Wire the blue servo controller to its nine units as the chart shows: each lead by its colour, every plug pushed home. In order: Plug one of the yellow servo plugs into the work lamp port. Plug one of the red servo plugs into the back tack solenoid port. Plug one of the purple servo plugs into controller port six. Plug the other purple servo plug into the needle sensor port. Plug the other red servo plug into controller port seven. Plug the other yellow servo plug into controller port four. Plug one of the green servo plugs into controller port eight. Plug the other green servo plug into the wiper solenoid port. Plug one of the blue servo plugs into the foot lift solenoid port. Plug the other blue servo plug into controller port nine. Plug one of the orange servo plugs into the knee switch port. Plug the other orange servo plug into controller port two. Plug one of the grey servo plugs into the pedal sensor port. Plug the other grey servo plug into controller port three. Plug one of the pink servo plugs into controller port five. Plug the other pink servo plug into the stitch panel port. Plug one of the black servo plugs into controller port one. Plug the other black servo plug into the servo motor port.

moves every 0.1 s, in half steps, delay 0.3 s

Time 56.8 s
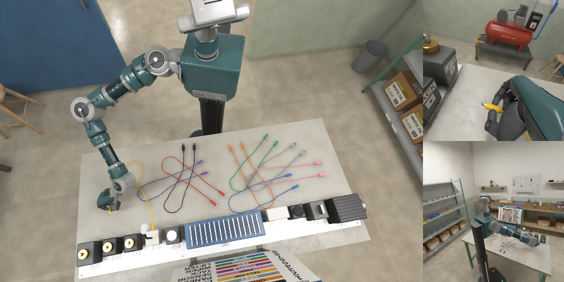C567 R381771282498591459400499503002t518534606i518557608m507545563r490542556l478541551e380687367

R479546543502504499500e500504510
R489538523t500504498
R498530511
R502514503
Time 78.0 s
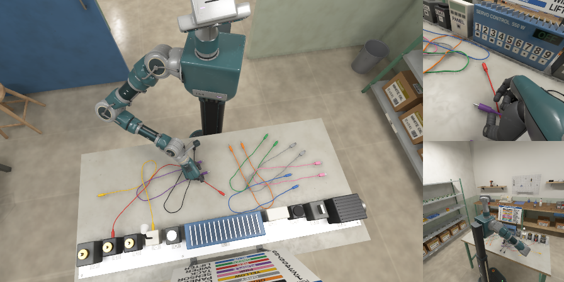C567 R487779325538591513532500405012t517528606i518567608m507543574r490540566l479539559e390711379

R511504502
R518510501500498500500
R522514503500496500500
R520514503500496500500
R512516503
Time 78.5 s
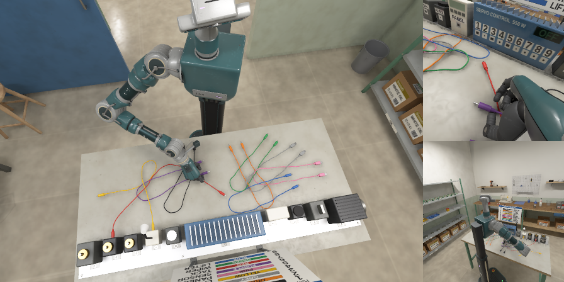C567 R488780325538591513532500405012t517528606i518567608m507543574r490540566l479539559e391711379

R506518501
R503516500
R503512500500500500500
R501508502e498498494
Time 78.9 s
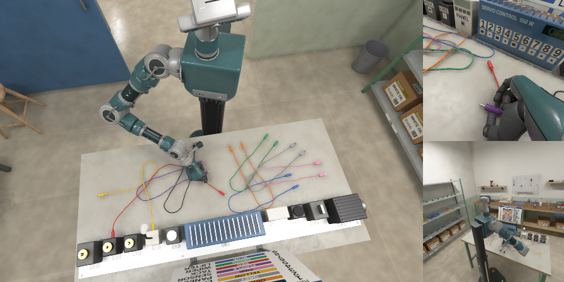C567 R491783326538591514534500406012t517528606i518567608m507543574r490540566l479539559e394714377

R501506502
Ri499500500
Rt499499501
Rt500504501i500495500
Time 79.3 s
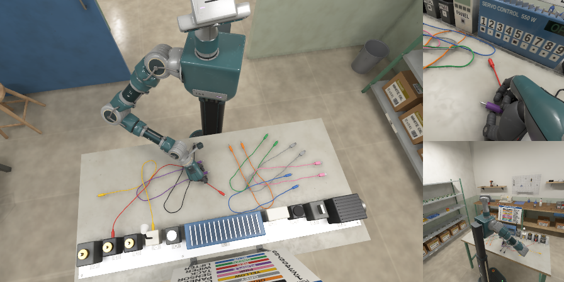C567 R491786326539591514534500406012t518528606i518567608m507543574r490540566l479539559e394715377

hold
hold
Rt499503500i500495500
hold
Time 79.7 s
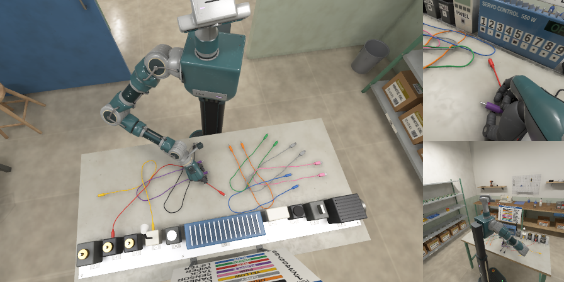C567 R491786326539591514534500406012t518528606i517565607m507543574r490540566l479539559e394714376

Rt499502500i500496500
Rt499503501i500496501
Rt499501501i500498501
Rt500502499i501497499m500500499r500500499
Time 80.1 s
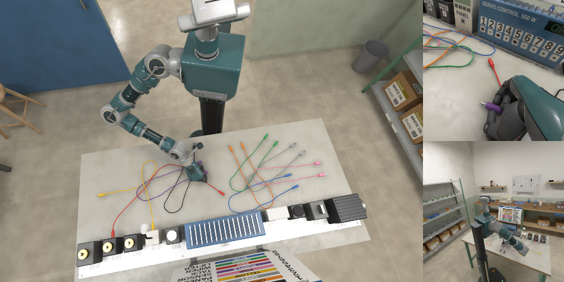C567 R491786326539591514534500406004t518532606i518559607m507543574r490540566l479539559e394714376

Rt500506496i501494495m500500497r500500497l501501498
Rt501510495i502491494
Rm500500497r500500497l501500497
Rt500509496i502490496m500500497r500500497l500500498
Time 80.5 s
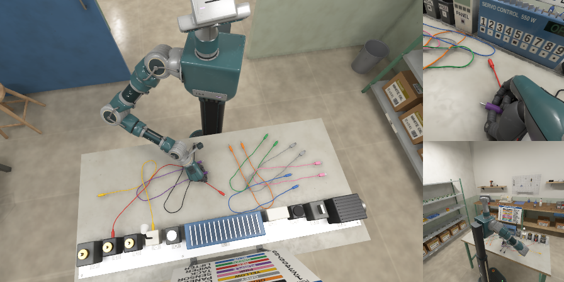C567 R491786325539591514534500406003t518533606i519557608m507543574r490540566l479539559e394714376

Rm500500497r500500497l500500498
Rm500500497r500500497l500500498
hold
Rt500509496m500500497r500501497l500501498
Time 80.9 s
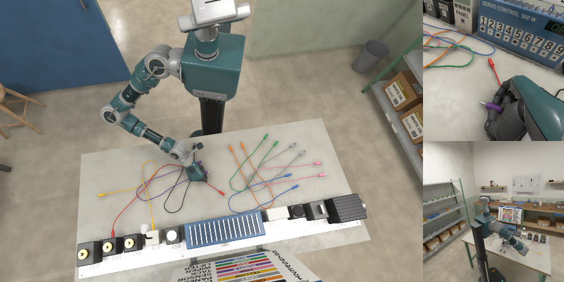C567 R491786325539591514534500406000t519535605i519557607m507543570r490540562l479539556e394715377

R501500504
R501494504m500500497l500501498
R502480503
R501460502t501506497i500493496m500501498r499501499l500501499
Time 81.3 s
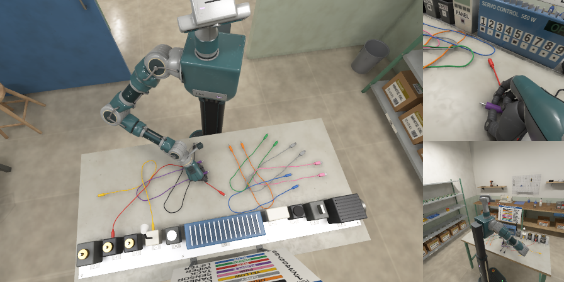C567 R491786325539591514534500406000t519535605i520556607m507543566r490540558l479540553e394715377

R493448498505508506500t501503499i500496498l500501499
R481446494514520515500m500501499r500501499
R471452491520530520500t500505498i501495497r500501499
R463462490524534522500t500506497i501493496r500502499
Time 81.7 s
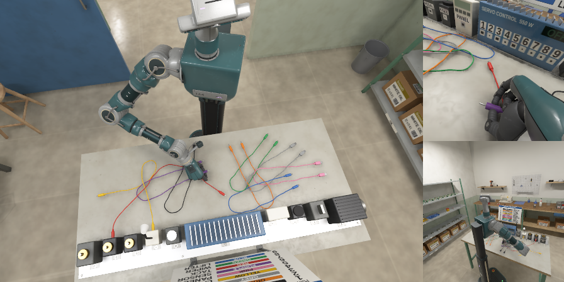C567 R491780326538591514534500406001t518534606i519557608m507544563r490541557l478541552e393713377

R458466487524538522500t501507496i501492495
R455466486524542519500t501508496e499486476
R452464486522544513500t501509496i502491495e494484482
R449468485517548510500t501510495i502490494e491486494
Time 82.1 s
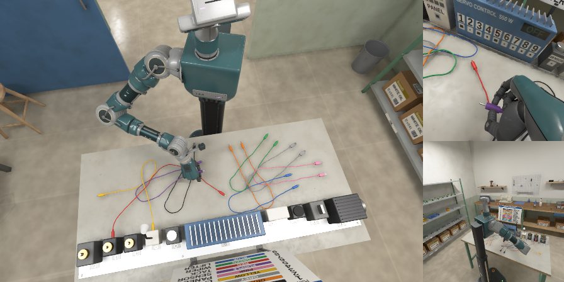C567 R484771324529594520511517402002t518534606i519557608m507545563r490543556l478542551e392711374

R446476485509550506500t501511495i502489494e487490510
R446488485498552501500i501489494e485492524
R448498487489552498500t501509496i499490495
R449504488482552499500t502506497i496494497
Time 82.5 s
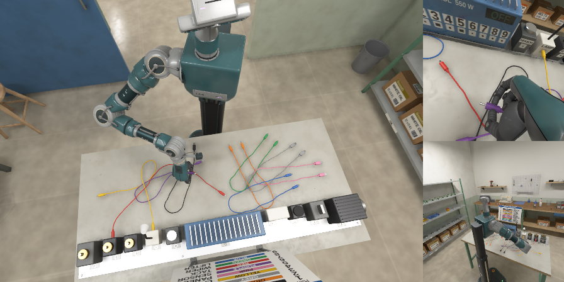C567 R473764321528593524478530407001t518534606i520556607m507545563r490543556l478542551e391708371

R454504489476550501500i498495497
R459500488471546504500i501495497
R466494491471540504500t501507497i501493497
R470492493472532506500t501508497i502492496
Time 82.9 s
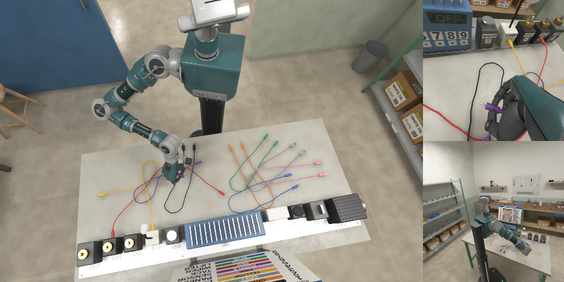C567 R462764317535594503445523420001t518534606i519556608m507545563r490543556l478542551e388708378

R476492495478526507500t500507497i501493496
R485494496483520508500t501508496i502492495e506508508
R490496497489512506500t501505498i501495497e504504502
R497498500494506502500e500500503
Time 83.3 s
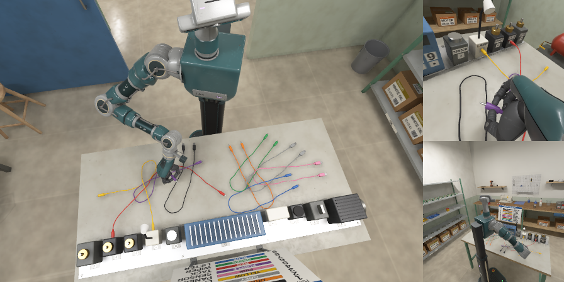C567 R454763314529593476425506434001t519534606i519556608m507545563r490543556l478542551e389710385

hold
hold
hold
hold
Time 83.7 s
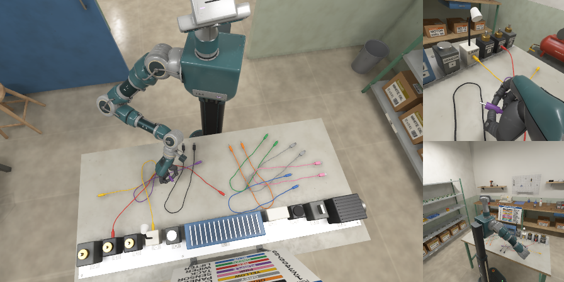C567 R452762312525591467420500441002t519534606i519557608m507545563r490543556l478542551e390712386

R503500500
hold
R503500500
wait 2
B499503504
B498512517
R504500502 B495525534
B492537551
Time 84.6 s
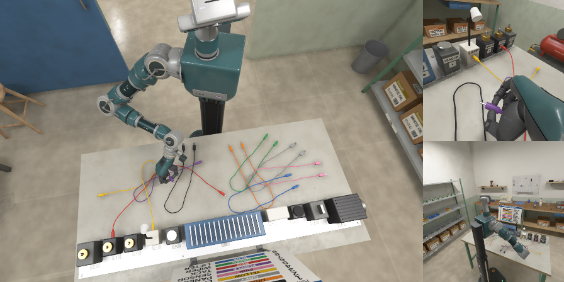C567 R452762312525591467420500440002t519534606i519557608m507545563r490543556l478542551e390712386

B489546563
B488550569
B488550569
B489545562
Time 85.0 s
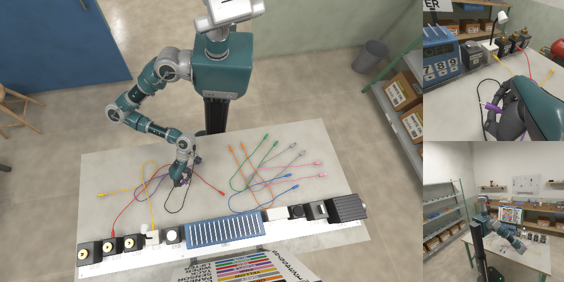C567 R473763308528591470427501432002t519534606i519557608m507545563r490543556l478542551e401713377

B491536551
B494525535
B497511517
hold
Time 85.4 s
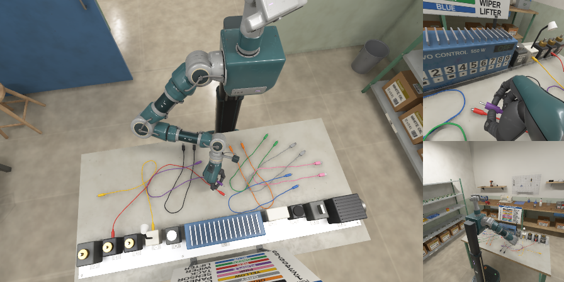C567 R513763308533591476441500419002t519534606i519557608m507545563r490543556l478542551e429712361

hold
hold
hold
hold
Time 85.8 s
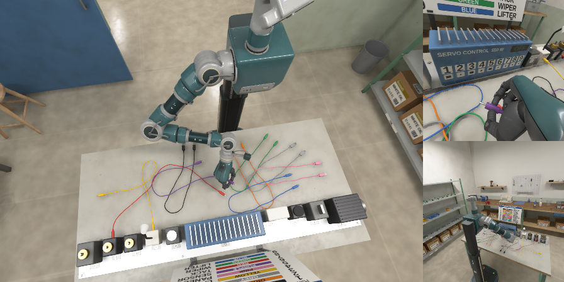C567 R521763309534591478445500417002t519534606i519557608m507545563r490543556l478542551e438712357

R505498504
hold
hold
R492502496500510500500
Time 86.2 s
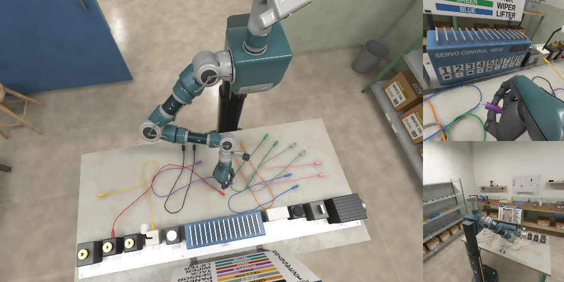C567 R521763309534591478444500417002t519534606i519557608m507545563r490543556l478542551e438712357

R484506489500520500500
R474506482500532500500
R467504475500540500500
R459500471498548501500
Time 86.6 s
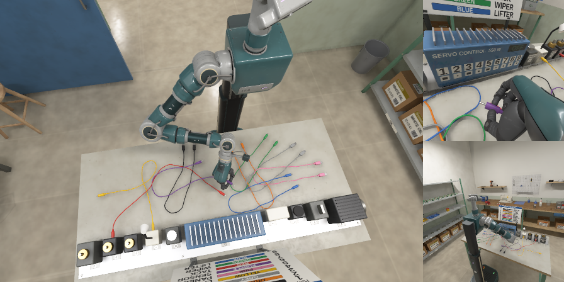C567 R520763308533591476441501419002t519534606i519557608m507545563r490543556l478542551e438712357

R455502469500552503500e522518493
R456516468501552502500i501494497e527520493
R458530467500552500500t500507497i501493496e529522496
R459536471500548500500t500506498i501494497
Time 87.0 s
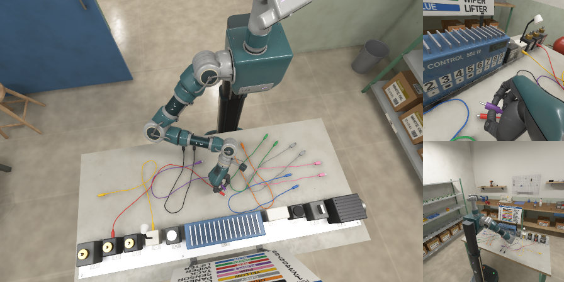C567 R512764302525591467420500440002t519534606i519557608m507545563r490543556l478542551e442716358

R463530473498544501500
R474526472498534501500t501505498
R485526469501524502500
R494522472500512500500
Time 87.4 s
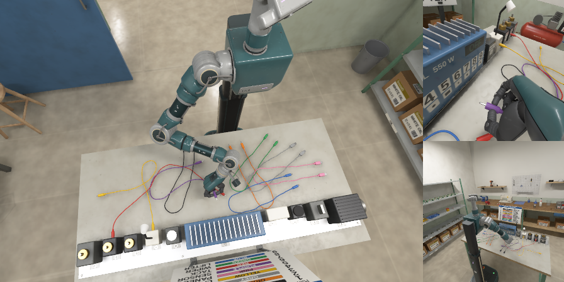C567 R502770295512591461404501472002t518534607i519556608m507545563r490543556l478542551e447720357

R502518479
R503510490
hold
hold
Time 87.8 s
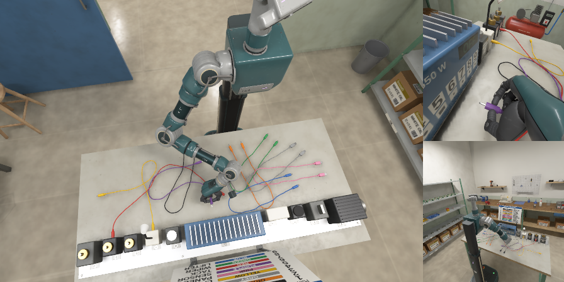C567 R499775288506591460401500487002t519534607i519556608m507545563r490543556l478542551e453724355

R504498495
R504498485501498502500
R505496476501496502500
R505496474501496502500e503492480
R505496474500496500500
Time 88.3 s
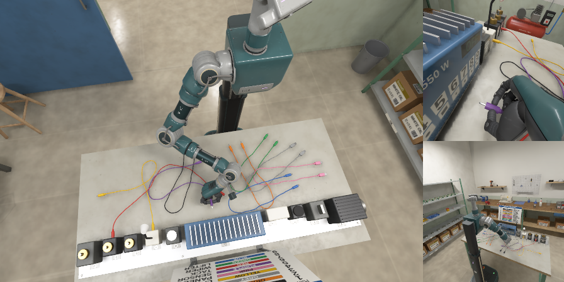C567 R499776287506591459401500487002t519534607i519556608m507545563r490543556l478542551e454724355

R504496472500496500500
R504498472500496500500
R505498474
R506498481
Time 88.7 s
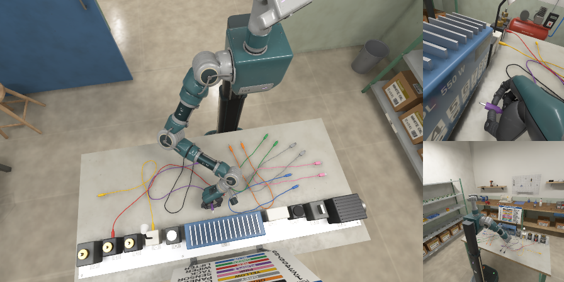C567 R500776281506592460401500484002t519534607i519556608m507545563r490543556l478542551e456723351

R504498489
R502498493
R504498495
R504498495
